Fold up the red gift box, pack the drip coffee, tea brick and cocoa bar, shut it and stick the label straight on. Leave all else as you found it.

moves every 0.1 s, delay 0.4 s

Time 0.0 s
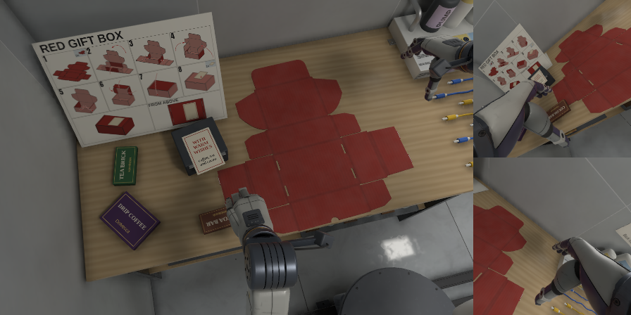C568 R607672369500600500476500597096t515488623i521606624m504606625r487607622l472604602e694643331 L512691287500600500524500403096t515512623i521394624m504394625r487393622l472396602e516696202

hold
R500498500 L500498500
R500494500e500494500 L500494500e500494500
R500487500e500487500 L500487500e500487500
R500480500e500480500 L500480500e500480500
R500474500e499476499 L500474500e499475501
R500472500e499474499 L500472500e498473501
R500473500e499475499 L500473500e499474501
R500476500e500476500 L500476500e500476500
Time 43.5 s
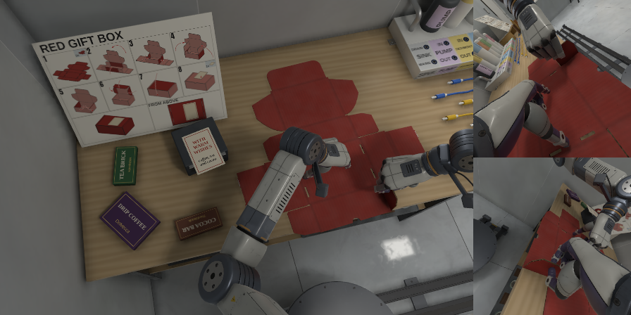C568 R599721314500600500400500491000t517536606i520550608m507545563r490543556l478542551e699671289 L563724328500600500403500477071t515512623i515395624m506457574r490460566l479461560e499686257

L500500500
hold
hold
hold
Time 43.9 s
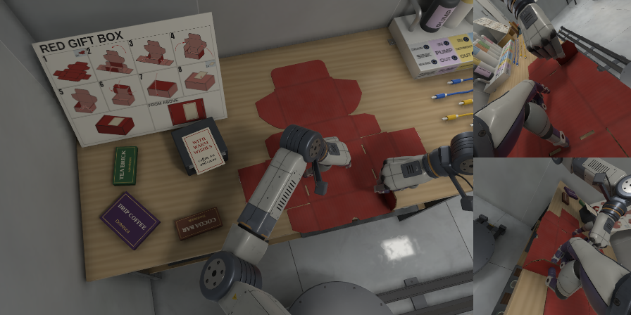C568 R599721313500600500400500493000t517536606i519550608m507545563r490543556l478542551e699671289 L563724329500600500402500478071t515512623i515395624m506457574r490460566l479461560e499686257

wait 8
L502505500500499500500
L503510499500498500500
L503513499
L501512500
L500510501
Rt503514493i503487490 L500510500
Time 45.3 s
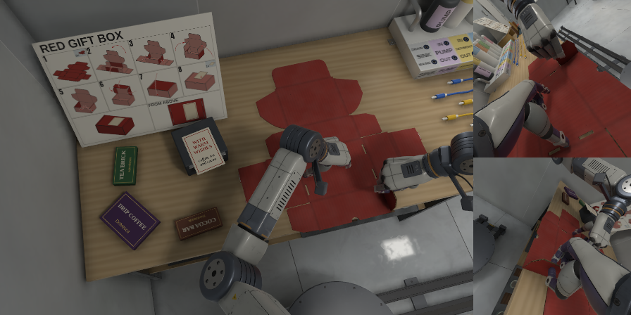C568 R599721313500600500400500493000t517536606i519550608m507545563r490543556l478542551e699671289 L563724329500600500403500477071t515512623i515395624m506457574r490460566l479461560e499687256

Rt501505498i501495497 L500513500
Rt500499500i500501500 L500516500i500499500
R500503500t500496500i499503501 L499516499
R500501502t500494500i499505500 Lt499497501
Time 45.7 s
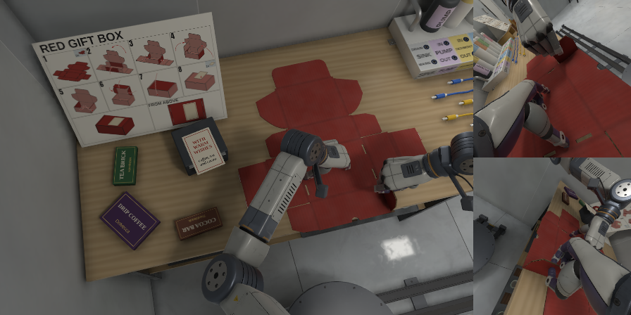C568 R599721313500600500400500493000t517536606i519550608m507545563r490543556l478542551e699671289 L564727329500600500403500476072t515513623i515395624m506457574r490460566l479461560e500687256

R504490512499499500500t500483499i498520499m500498504r500498504l501498502 L498516499t499496501
R507480525499498501500t499480503i498521499m500499505r500499504l501497503
R506481544499497502500t499487501i498521500m500500507r500498507l501498506 Lt499495501i500497499
R502490558499495502500m500500506r500500504
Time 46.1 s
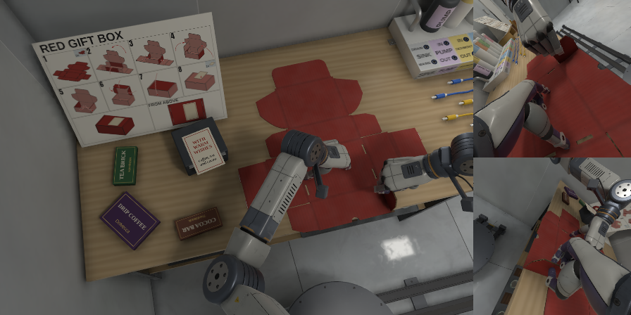C568 R599721313500600500400500493000t516534606i519552608m507545563r490543556l478542551e699671289 L564728329501600501403501476073t515515622i515396624m506457574r490460566l479461560e500688256

R499498567499494502500t500500499i499505500m500500506l500500503 Lt499494502
R498500568499493502500m500499504r500500502l500500502 Li501498499
R498500568500494503500r500500502l500500502 Lt500494501
R498501567500494503500m500500501r500500502
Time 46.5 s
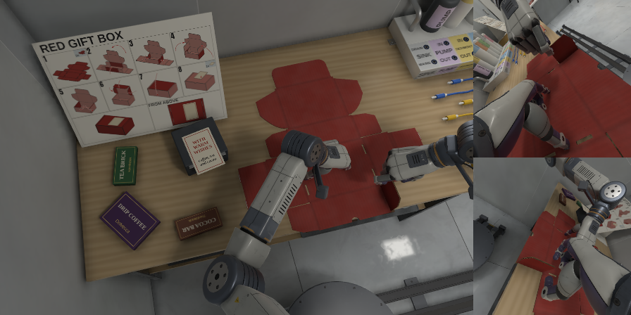C568 R601715323498600500400498490029t516516608i517575608m507544569r490541561l479539555e697668293 L564728329500600501403501476074t515514622i515395624m506457574r490460566l479461560e500688256

R498510563500494502500r500500502 Lt499493501
R498520555500495501500r500499501l501500501
R499533535500497501500
R500539517r500499501
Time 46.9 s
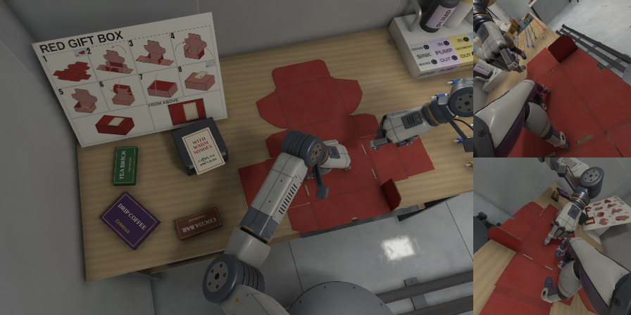C568 R601714347495600498402495482029t516516607i516577607m507544574r490541564l478539558e683668302 L564728329500600501403500476073t515515622i515395624m506457574r490460566l479461560e500688256

R500537505 Lt498494501
R499528502
R498519501
R497513501500500499500
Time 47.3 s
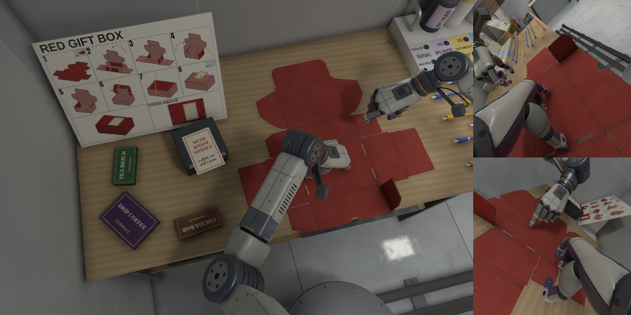C568 R600722364493600498403492476030t516516607i516577607m507544574r490540566l479539559e669669307 L564728329500600501403500476073t516514622i516395624m506457574r490460566l479461560e500687256

R494508501 Lt498493502
R492505500
hold
Rt500502500 Lt498493502
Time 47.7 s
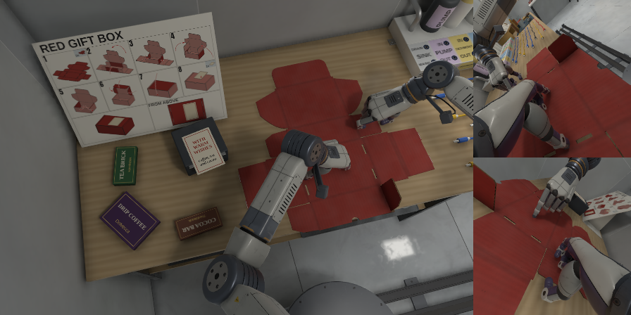C568 R600731364493600498403493476030t516516607i516577607m507544574r490540566l479539560e666671307 L564728329500600501403500476073t516514622i515395624m506457574r490460566l479461560e500687256

Li500496498
Rt500503499 Lt498493501i501496498
hold
hold
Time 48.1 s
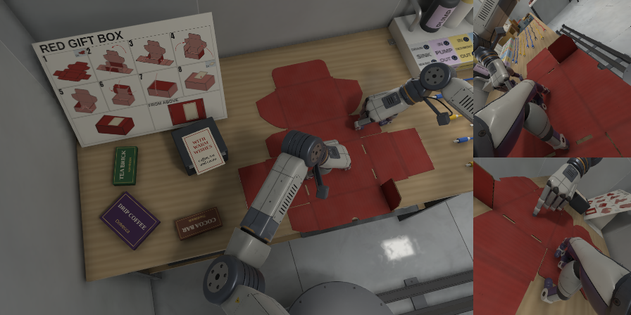C568 R599731364494600499403494476031t516515607i516577607m507544574r490540566l479539560e665671307 L564728329500600501403501476074t515515622i515396624m506457574r490460566l479461560e500688256

Rt499504499
Lt498493501
hold
R494505500 Li501496498
Rt499504499 Li501496498
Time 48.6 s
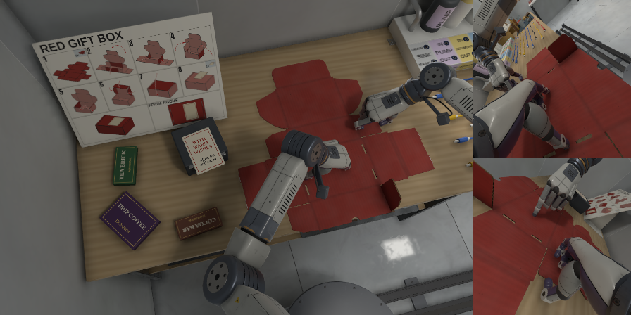C568 R599731364494600499403494476031t517515607i516577607m507544574r490540566l479539560e665671307 L564728329500600501403500476073t515514622i515395624m506457574r490460566l479461560e500688256

hold
Rt499505498 Li501495498
R494503500500499499500
R493501500500499498500e499496503 Li501495497
R492498499500500497500
R492495499500500496500t498504498
R491492499501500494500
R490491499502499493500 Li500494497
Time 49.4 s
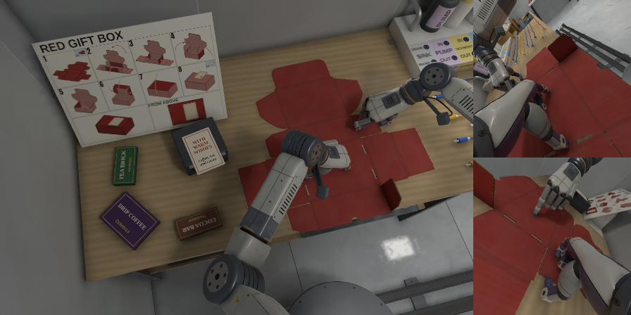C568 R599731364496600499403496476030t517516607i516577607m507544574r490540566l479539560e665671307 L564728329499600501403500476074t515514622i515394623m506457574r490460566l479461560e500688256

R489490499502499493500t499505497 Lt497494501
R489491498501500492500 Li501494497
R487491498501500492500 Li501494497
R486492497501500492500
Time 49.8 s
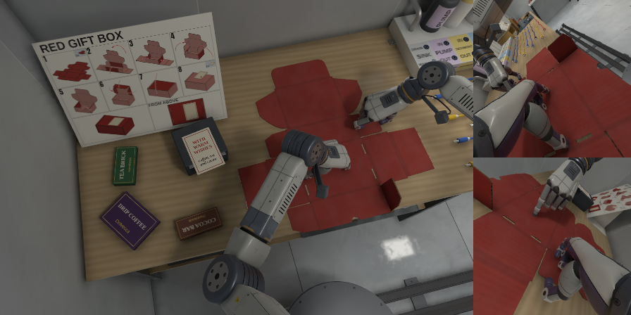C568 R599729364501600501403501477030t515516608i516577607m507544574r490540566l479539560e666669308 L564728329499600501403500476074t516514622i515394623m506457574r490460566l479461560e500688256

R484493497501499492500 Li501493497
R483493496501499493500t500505496
R481492496500499499500
R479492495498499506500 Lt497494502
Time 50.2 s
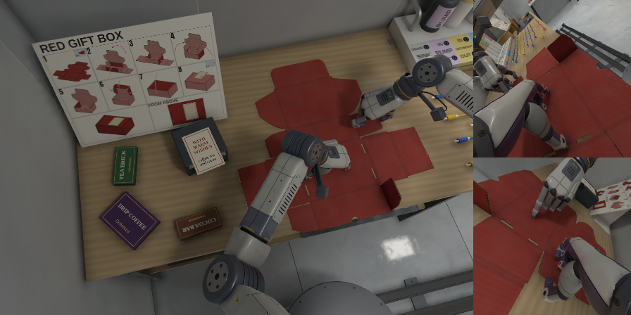C568 R597724364513599503404513477029t515516607i516577607m507544574r490540566l479539560e665665311 L564728329499600501403500476074t515514622i515394623m506457574r490460566l479461560e500688256

R478494495495500514500 Li502493497
R478497495494500519500t500501499
R479500495493500521500t500499499
R480502496493500521500t500497500 Lt497494501
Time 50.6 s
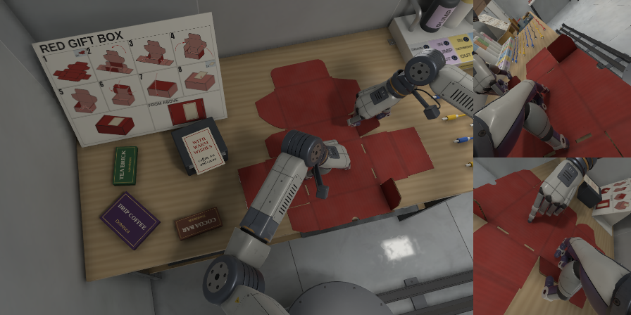C568 R593719363516599505404517476026t516519605i516577607m507544574r490540566l479539560e662663312 L564728328499600501403500476074t515514622i515393623m506457574r490460566l479461560e500688256

R480499497494500521500t500496500
R481501497494500521500t500496500
R483504498494500521500t500496500
R485507499494500521500t500496500
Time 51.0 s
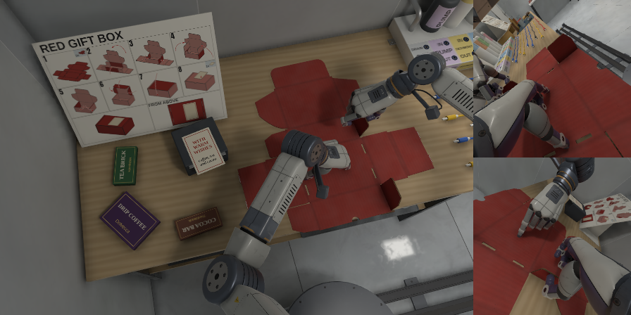C568 R584717360491600498403491476025t516521605i516577607m507544574r490540566l479539560e662668309 L564728329499600501403500476074t515514622i515393623m506457574r490460566l479461560e500688256

R485511499495500519500
R486515498496500516500t500497500
R486519498497500510500e485508496
R487521499e486503497
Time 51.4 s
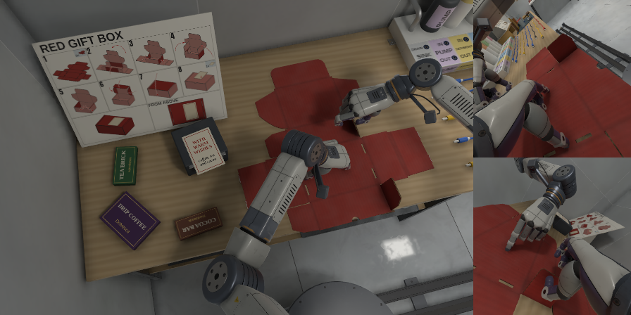C568 R576717358465593491410464477028t516517606i516577607m507544574r490540566l479539560e659674306 L564728329499600501403499475073t515513622i515393623m506457574r490460566l479461560e500688256

R491520500 Li502494497
R493518501
R497512502
R499508502t500500499
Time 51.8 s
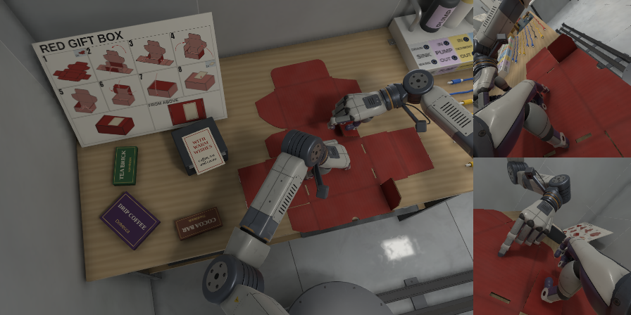C568 R571722357451586488416450479030t516516607i516577607m507544574r490540566l479539560e653678304 L564728329499600501403499475073t515513622i515393623m506457574r490460566l479461560e500688256

R501501502500500498500
R504494503500500496500 Li502494497
R508486504502500492500t500500499 Li502494497
R513482505503500488500
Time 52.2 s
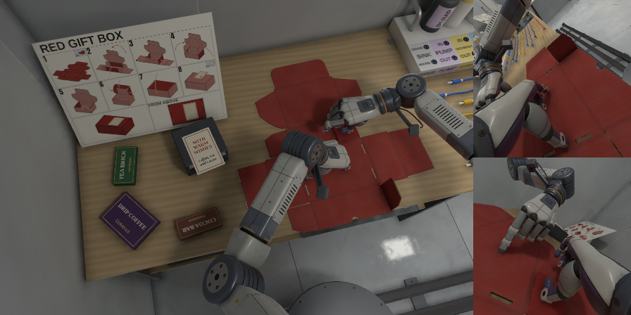C568 R569725357452587488416451479030t516515607i516577607m507544574r490540566l479539560e651678304 L564728328499600501403499475073t515513622i515393623m506457574r490460566l479461560e500687256

R517483506504500485500
R521487508503500485500
R523492509503500486500t500499500 Li501494497
R523496509503500487500
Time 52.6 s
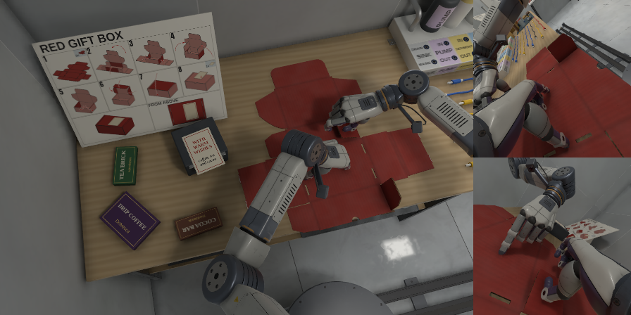C568 R572721357461591491411459478029t516517607i516577607m507544574r490540566l479539560e656676305 L564728329499600501403499475073t515513622i515393623m506457574r490460566l479461560e500687256

R522500508503500487500
R522500507502500489500 Lt495494501
R524491504501500493500
R530483500e529489499
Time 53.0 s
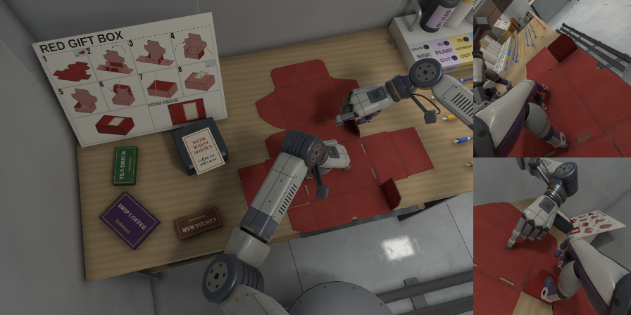C568 R581717360478597495405478476029t516516607i516577607m507544574r490540566l479539560e662671308 L564728329499600501403499475073t515513622i515393623m506457574r490460566l479461560e500687256

R540486493500500498500 Lt495494500
R549497487
R554505483500500498500
R555507482500500498500 Lt496494501i502493497
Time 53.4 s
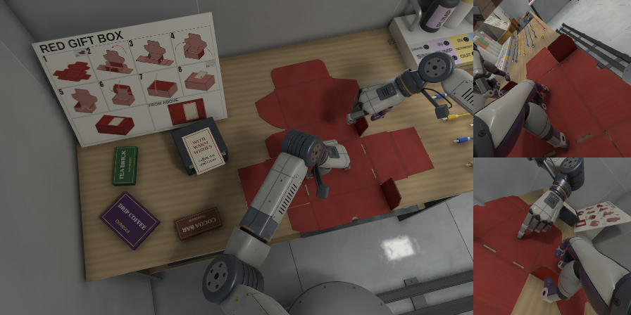C568 R591713361488599497404488476030t516516607i516577607m507544574r490540566l479539560e669667308 L564728329499600501403499475073t515513622i515393623m506457574r490460566l479461560e500687256

R555506482 Lt498494501
R553509482499499498500 Lt497494501
R548518485
R538529488499500498500
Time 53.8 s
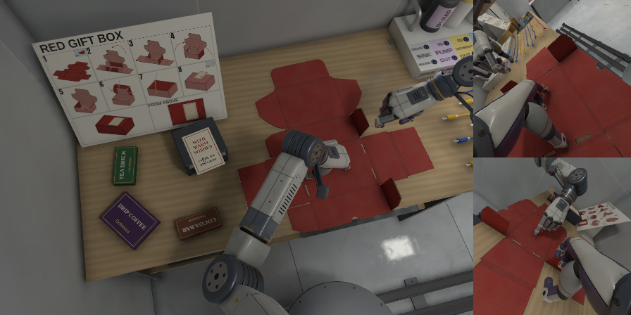C568 R610712354491600499403491476030t516516607i516577607m507544574r490540566l479539560e687666301 L564728329499600501403499475073t515513622i515393623m506457574r490460566l479461560e500687256

R523537494e511505487
R509538499e500508494 Li501494497
R500533501e494509499
R497525502
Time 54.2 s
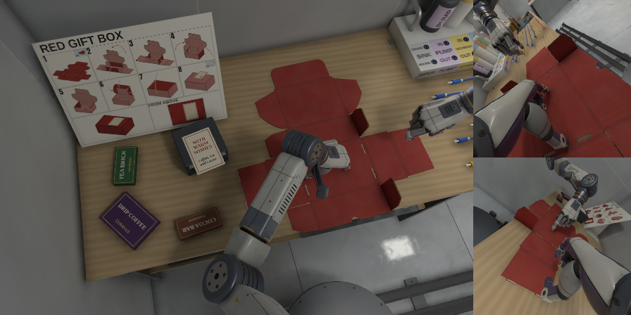C568 R626716348492600498403492476030t516516607i516577607m507544574r490540566l479539560e698665294 L564728329499600501403499475073t515513622i515393623m506457574r490460566l479461560e500687256

R497517502
R496512501
R494508500
R493505500
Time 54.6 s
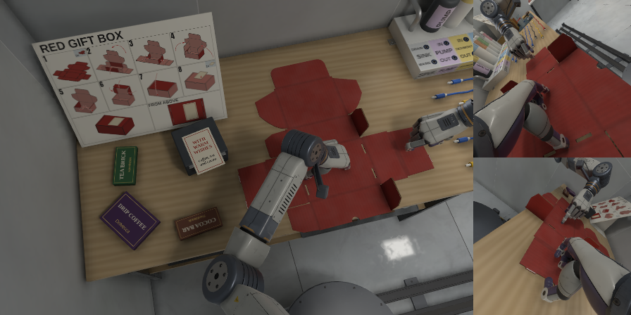C568 R630729346493600498403493476030t516516607i516577607m507544574r490540566l479539560e699669290 L564728329499600501403499476073t515513622i515393623m506457574r490460566l479461560e500687256

Rt500501500
Rt500501500
hold
Rt499502499
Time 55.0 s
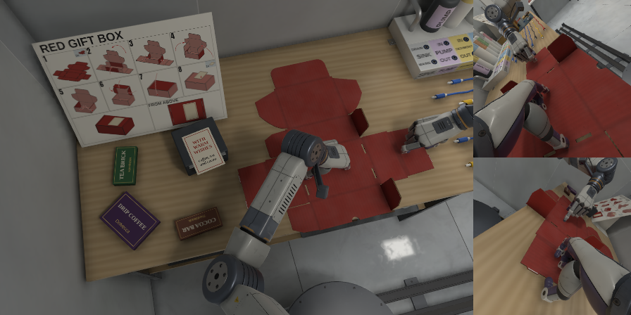C568 R629731346494600498403494477030t516515607i516577607m507544574r490540566l479539560e698670291 L564728329499600501403499476073t515513622i515393623m506457574r490460566l479461560e500687256

hold
Rt499503499
hold
Rt499503499
Rt499503499
hold
Rt499503499
hold
Rt499504499
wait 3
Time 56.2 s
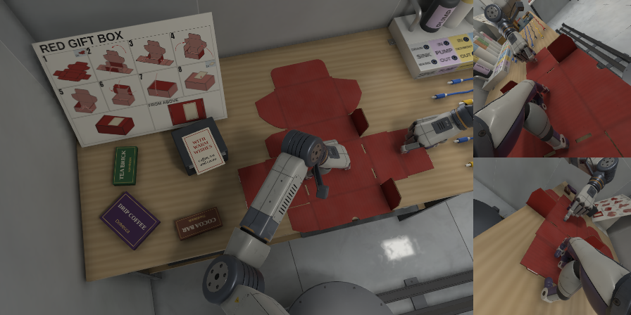C568 R629731346494600499403494477030t516516607i516577607m507544574r490540566l479539560e698670291 L564728329499600501403499476074t515513622i515393623m506457574r490460566l479461560e500687256

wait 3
Li502493496
Rt498504499
hold
R494504501
R493502502500499499500
R492499502500499498500
R492496502501499497500
R492493502501499496500
R492490501501499494500t497505497
R490489501501499493500
R489488500502499492500
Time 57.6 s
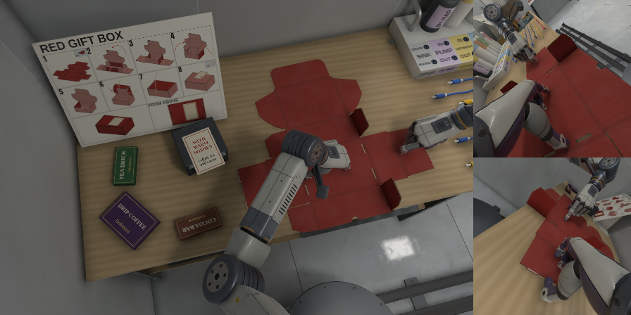C568 R628731346496600499403496476030t517515608i516577607m507544574r490540566l479539560e698669291 L564728329499600501403499476074t515514622i515393623m506457574r490460566l479461560e500688256

R487489500502499492500t497506496
R486489499502499492500
R484490499501499492500
R483490498502499492500
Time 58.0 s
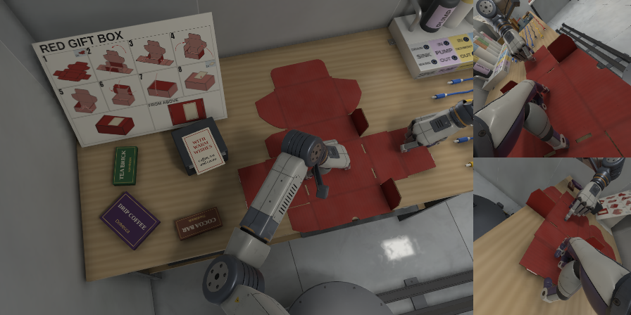C568 R628727346504600501403505476031t517515608i516577607m507544574r490540566l479539560e698667293 L564728329499600501403499476074t515514622i515393623m506457574r490460566l479461560e500687256

R480491498t496507495
R478490497499500501500
R475490496497500509500
R472492495495499515500 Lt498493501
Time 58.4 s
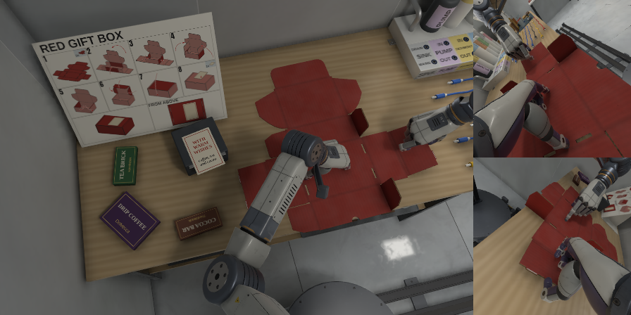C568 R626723346516599504404516476031t517515608i516577607m507544574r490540566l479539560e696664296 L564728329499600501403499476074t515514622i515393623m506457574r490460566l479461560e500687256

R471496495494499519500
R472501496493499521500t496503497
R475505497493499522500t496499499
R477507498493499522500t497496500e495517492
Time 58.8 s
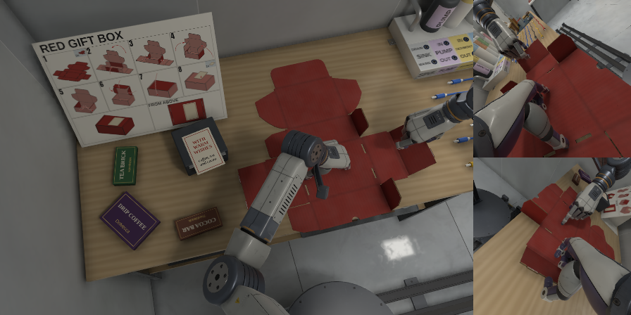C568 R620716344513599504404514477028t517518606i516577607m507544574r490540566l479539560e695664297 L564728328499600501403499475074t515513622i515393623m506457574r490460566l479461560e500687256

R479508498493500522500t498495501 Li503494497
R479506497493500522500t500494501
R484506498495500519500t501494501 Li502494497
R490505500497500512500t502494501
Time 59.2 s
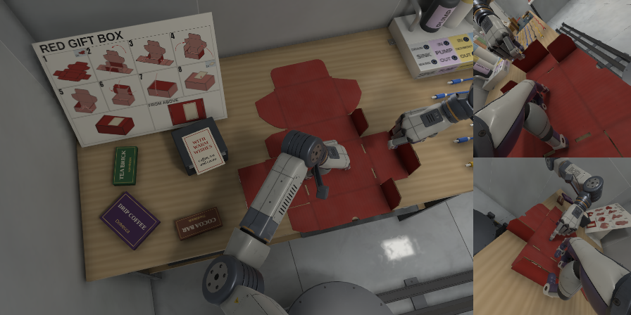C568 R610714341488599498404487475022t513524603i516577607m507544574r490540566l479539560e694669294 L564728329499600501403499475073t515513622i515392623m506457574r490460566l479461560e500687256

R498503502499500502500
R505500503502500491500t503496500 Li501494497
R513498505503500485500 Li501495497
R520496508504500484500
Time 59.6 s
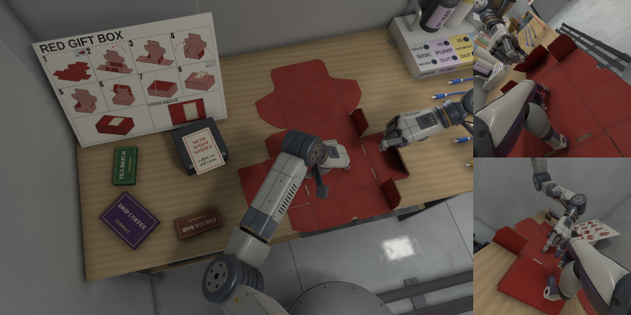C568 R602715340463592491411461477027t513518606i516577607m507544574r490540566l479539560e691676291 L564728329499600501403499475073t516513622i516392623m506457574r490460566l479461560e500687256

R525498509503500486500t501499499
R526501509503500487500t501499499
R525504509503500489500
R524507509502500490500t501500499
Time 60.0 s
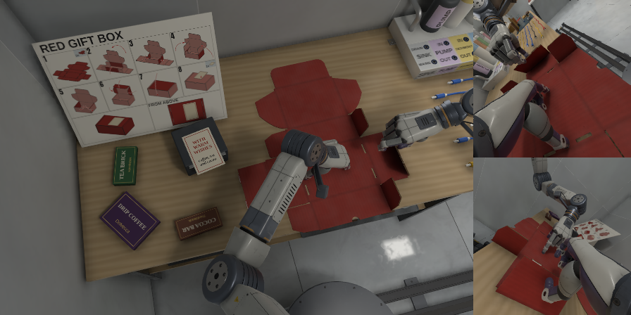C568 R605715340473596493407472476031t516515607i516577607m507544574r490540566l479539560e693672293 L564728329499600501403499476073t516513622i516392623m506457574r490460566l479461560e500687256

R524508509502500492500t500501499
R524508509501500493500e508491499
R522501508501500495500t498495507i499507509 Lt497493501
R515485506501500496500t498493509
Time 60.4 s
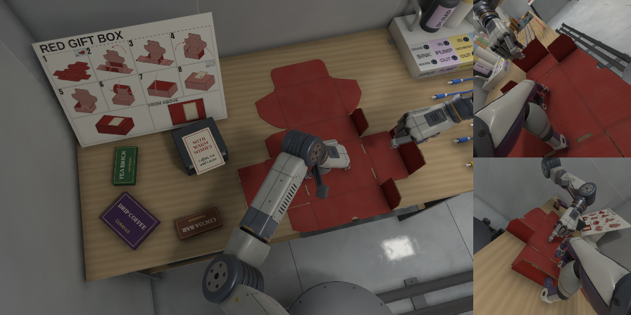C568 R615715343488599497404488475031t517515607i516577607m507544574r490540566l479539560e697667294 L564728329499600501403499476073t516513622i515393623m506457574r490460566l479461560e500687256

R507471504501500496500
R502468503 Li501495497
R501476503500500498500
R501488503
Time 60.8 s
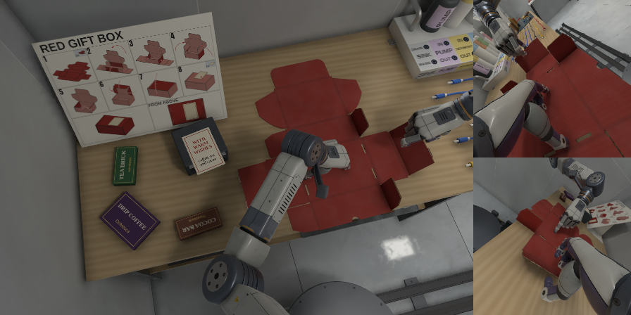C568 R624716345496600499403496475034t516514610i515581613m507544574r490540566l479539560e700664293 L564728329499600501403499476073t516513622i515393623m506457574r490460566l479461560e500687256

hold
hold
hold
hold
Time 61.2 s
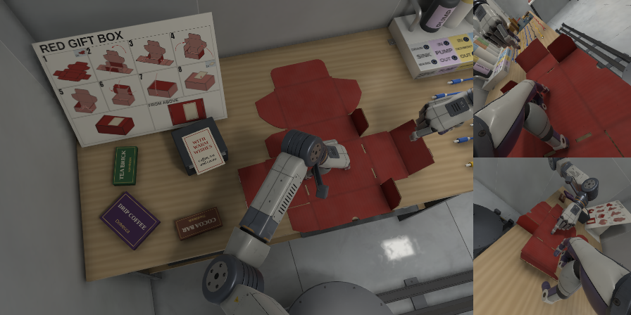C568 R625705345500600500403500475040t515509616i515585616m507544574r490540566l479539560e701660295 L564728329499600501403499476073t515513622i515392623m506457574r490460566l479461560e500687256

hold
R500503503
hold
Lt496493501
R500503502
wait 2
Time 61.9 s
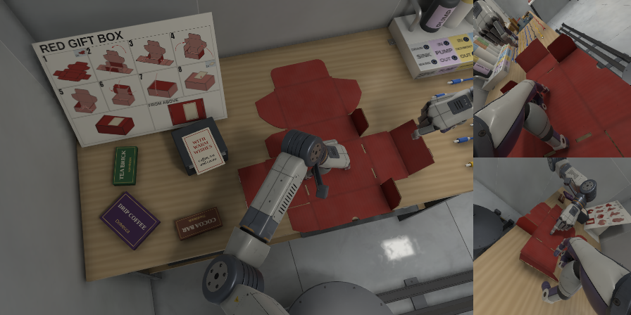C568 R625704346500600500403500475040t515509616i515585616m507544574r490540566l479539560e701660295 L564728329499600501403499476073t515513621i515393623m506457574r490460566l479461560e500687256

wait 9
Li501495498
hold
hold
Li501496498
hold
Li501497498
hold
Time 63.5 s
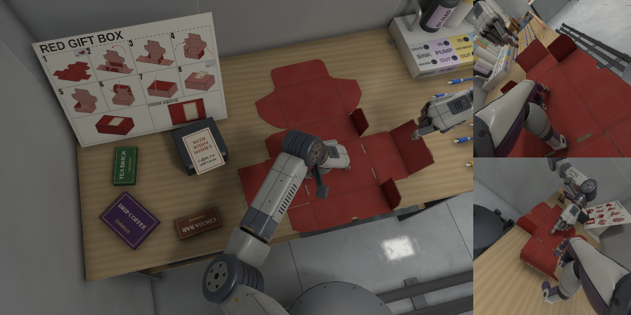C568 R625705346500600500403500475040t515509616i515585616m507544574r490540566l479539560e701660295 L564728329499600501403499476073t515513621i515393623m506457574r490460566l479461560e500687256

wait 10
Li502495498
hold
hold
hold
hold
hold
hold
hold
Li501496498
hold
hold
Ri500501501m500500501
Rt501496503i501505505m499500510r500500503l500500501
Rt502489507i503513508m498508530r500499520l501497511
Rt500483507i504515507m498534546r497522548l499507535
Rt496484504i505512504m498555540r495551553l495538547
Rt500490501m499550522r497564534l491565531
Rt501495500i502504499m500533505r500548509l493555510
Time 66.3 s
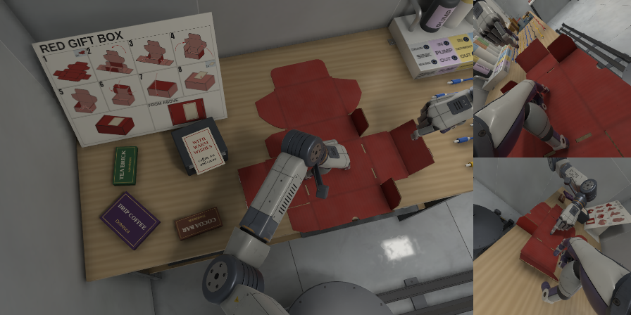C568 R625705346500600500403500475043t515507617i515588620m506543580r490540568l479539560e701660295 L564728329499600501403499476073t515513621i515393623m506457574r490460566l479461560e500687256

Rt502497500m500515500l498530495
Rr501509498l501509497
hold
hold
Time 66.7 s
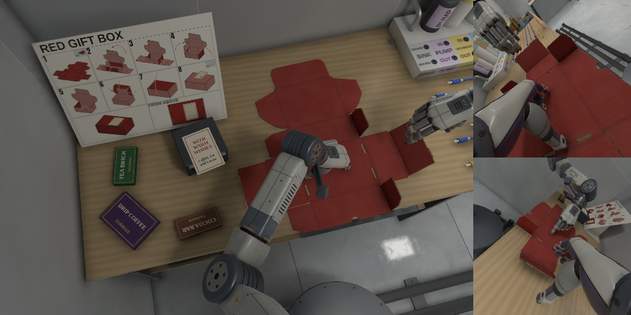C568 R625705346500600500403500475096t515489623i521603625m504599626r486598623l472593607e701660295 L564728329499600501403499476073t515513621i515393623m506457574r490460566l479461560e500687256

Rl500503499
L501513500t498484504i500505501
L501502500t500480500i500512502
L499488499499500499500t500478495i500512502
L495471493i501512502
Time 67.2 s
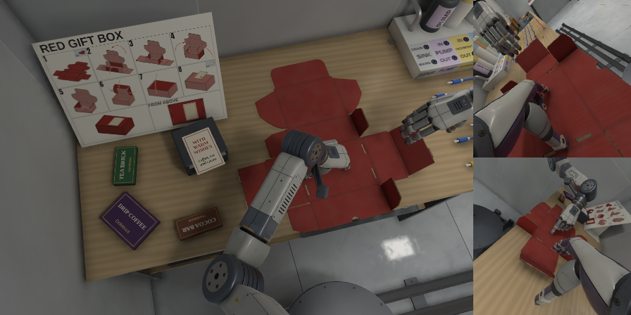C568 R625705346500600500403500475096t516487623i521606624m504606626r487607621l472603603e701660295 L564728329499600501403499476073t515513621i515393623m506457574r490460566l479461560e500687256

R496500499t499510502i500490502m500493500r500492500l500496502 L488460484t501487486i500511495
R483498493m500488500r500488500 L477470468501500498500t500494491i500512489
R467499488500500499500r500493500l500495502 L467489456501500497500t500493491i500513483
R454500485t500505500i500496500m500496500r500495500l499498501 L461505449500500496500t500497497i501507494
R447502484t500503500i500499500m500501500e475508514 L461508448500500496500t501492497i501504504m500500498r500499498l500500498
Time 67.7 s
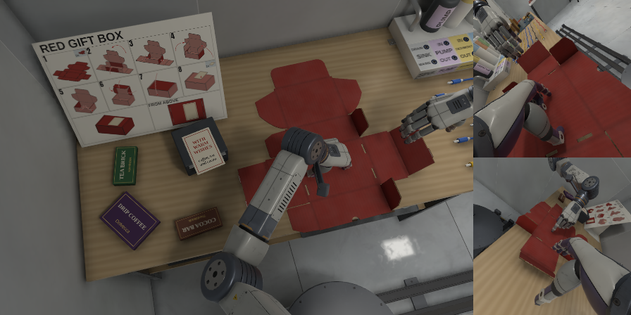C568 R625705347500600500403500475096t516488623i521606624m504606626r487607621l473603603e701660295 L564724328500600500403500476047t515493618i515405625m506457574r490460566l479461560e499687256

R446505483t501512501i500494501m500499500e472509514 L465510452500500496500t500501500i500501498m500499500r499500500l500500499
R446508483t500502500i500499500e469510514 L471512460t500498500i500504495m500500499r500500499
R447513484t500509501i500495501m500496500 L482519475500500499500t500503500i500499493m500500501r500500501l500500501
R447517486t500499500i500501500m500499500 L491522488t500500499i499497501
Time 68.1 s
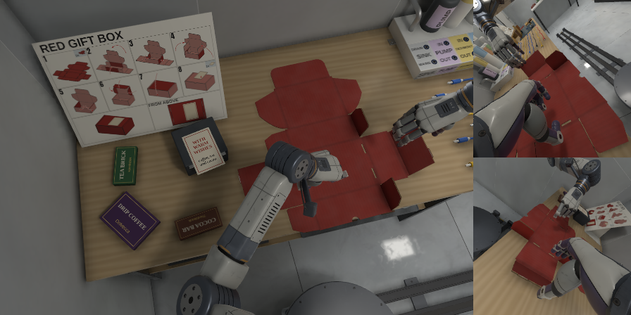C568 R613705342500600500403500476082t515498625i521595626m504595626r487597621l473594607e694663298 L551717312503600501403504475030t516484608i516420613m506457574r490460566l479461560e483685237

R452523488t500495499i500502499 L498517498t500496499i500501502m500500499r500500499l500500499
R459529489m500501500 L500508500t500500499i500500499m500500501r500500501l501500500
R474534492 Lt500498500i501503498m500500499r500500499l500500499
R487536495 Lt501496499i501505497m500500497r500500497l500499498
